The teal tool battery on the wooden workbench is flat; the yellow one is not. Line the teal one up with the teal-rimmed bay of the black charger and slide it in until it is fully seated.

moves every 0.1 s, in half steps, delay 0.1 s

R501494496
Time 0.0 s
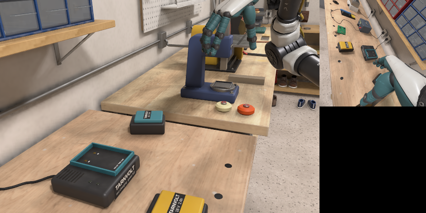C524 R541534414500600500408500462096t515488623i521606624m504606625r487607622l472604602e596548463

hold
R498492498500498500500
R492492503502494502500
R487490506502488502500e489504498
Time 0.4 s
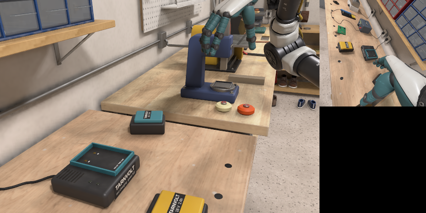C524 R541534414500600500408500461096t515488623i521606624m504606625r487607622l472604602e595548463

R479492510502484502500e487502498
R474492515504482501500e485504496
R467496518505478503500e473510495
R459498523505474505500e470512493
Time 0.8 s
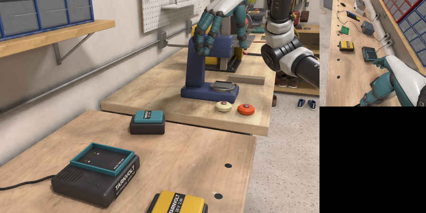C524 R536534417499600502413500450096t515488623i521606624m504606625r487607622l472604602e592549462

R454502526507470505500e468516491
R450506529507468505500e466514492
R447512531507468505500
R441522534505466507500
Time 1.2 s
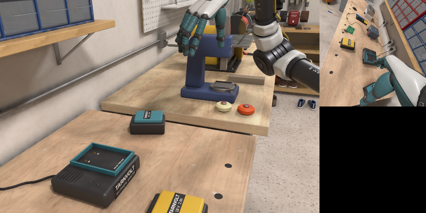C524 R526536423495600505426500433096t515488623i521606624m504606625r487607622l472604602e586551460

R437528537505464507500e468522489
R438536539506464509500e467524487
R438546539508464509500e465526486
R440554539508466509500e469526485
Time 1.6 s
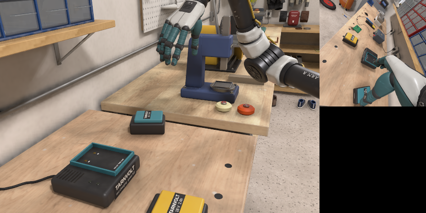C524 R514542430489599506443499418096t515488623i521606624m504606625r487607622l472604602e579556458

R443558536506466509500
R447566535504466510500
R453568532504468510500
R458570529503470508500
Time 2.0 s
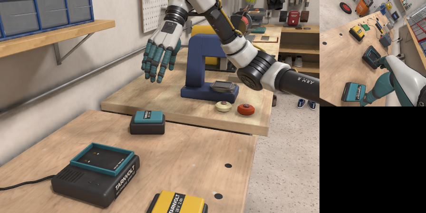C524 R499557439481598506468499405096t515488623i521606624m504606625r487607622l472604602e573561455

R464570524503472508500
R469570520503474508500
R477564518503478506500
R484558515501480506500
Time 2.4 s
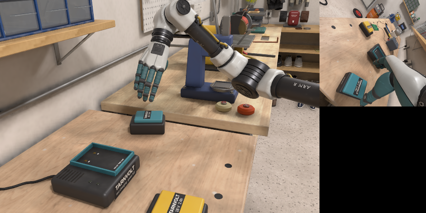C524 R491573445475597503487500401096t515488623i521606624m504606625r487607622l472604602e569566452

R488550512501484506500
R491542510501486504500
R495532505500490502500
R498520500500492502500
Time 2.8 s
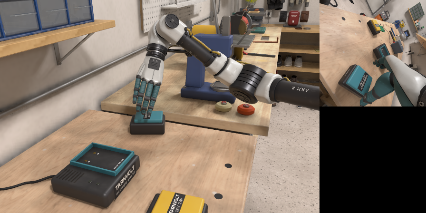C524 R488583447472596500497500400096t515488623i521606624m504606625r487607622l472604602e566570450

R502508500
R506500499
R506498499
hold
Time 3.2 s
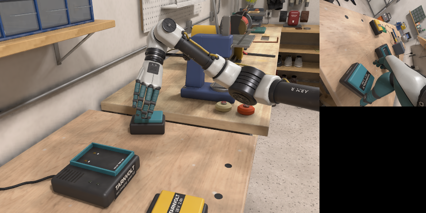C524 R487586448472596499501500400096t515488623i521606624m504606625r487607622l472604602e566571449

hold
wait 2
R508494497
R510492496
hold
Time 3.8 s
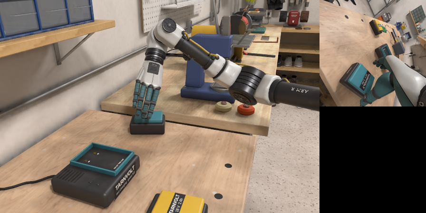C524 R487586448472596499501500400096t515488623i521606624m504606625r487607622l472604602e566571450

hold
hold
R502520498502500500500t500501500i500499500r500495500l500497502
R500540500502500498500t500509502i500496501m500497500
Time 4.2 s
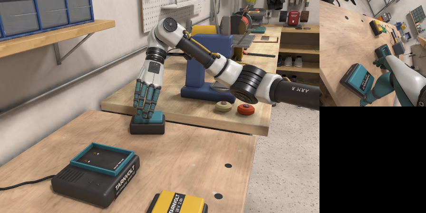C524 R488585447472596499501500400096t515488623i521606624m504606625r487607622l472604602e567570450

R500552500t500504501m500495500
R500548498499500496500
R502536498
R502524498
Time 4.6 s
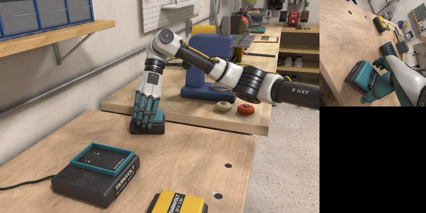C524 R487595448474596500501500400094t515493624i521602625m504602625r488602622l472601604e569572451

R504510499
hold
hold
hold
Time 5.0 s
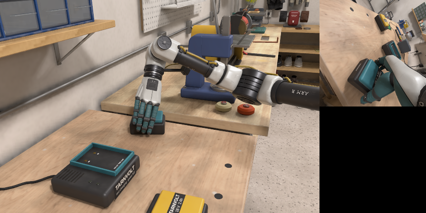C524 R486599448474597500501500400094t515492624i521602625m504602625r488602622l472601604e569573452

Rt500507500i500493500m500494500r500494500l500496502
Rt500513500i500487500m500488500r500488500l501491504
Rt500512500i500488500m500488500r500488500l501491504
Rt500511500i500489500m500488500r500488500l500492503
Rt500506500i500498500m500501500r500496500
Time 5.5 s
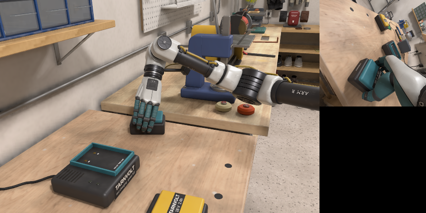C524 R486599448474597500501500400074t515502624i521591625m504591625r488591622l473593608e569573452

Rt500519500i500492501m500499500
Rt501532498i500486500m500496499r500497500
Rt501534497i499483500m500493499
Rt501534496i499480499m500490499l500498500
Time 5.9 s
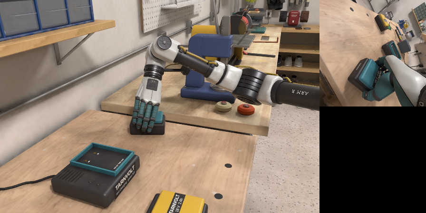C524 R486599448474597500501500400071t516505625i521590626m504590625r487589622l472589609e569573452

hold
Ri500480499
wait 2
R506490499
R506474499e495490493
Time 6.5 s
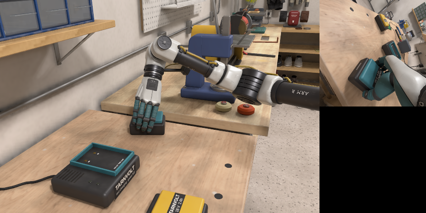C524 R486599448474597500501500400070t516505625i521590625m504590625r487589622l472587609e569573452

R506454497498500502500e494474489
R508438499e491464485
R510438498e484468480
R506450497e482472479
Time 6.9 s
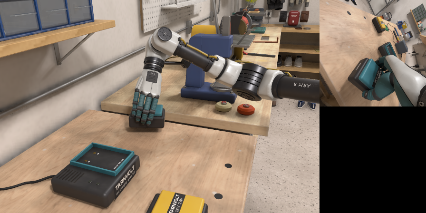C524 R487591448473596499501500400070t516505625i521590626m504590625r487589622l472587609e568568450

R501458496t499533495e484470480
R503468495502500500500e489468484
R504480497502500500500e494476487
hold
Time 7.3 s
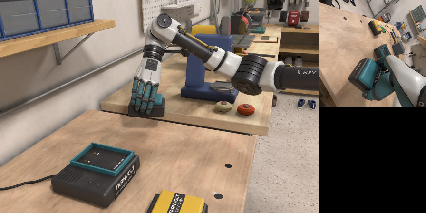C524 R486583448474596500501500400070t515505625i521590626m504590625r487589622l472587609e566561447

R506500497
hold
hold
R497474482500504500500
